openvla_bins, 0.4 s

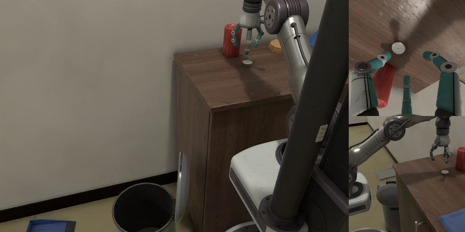R 256 -249 1031, 1 79 62, -93 24 -28, 66, tips 0 -40 123, 34 20 123, -35 20 123. Camera 1297, -2 -81 -59

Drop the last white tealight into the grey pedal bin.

139 133 141 127 128 127 143 128 128 128 128 128 128 128 128 128
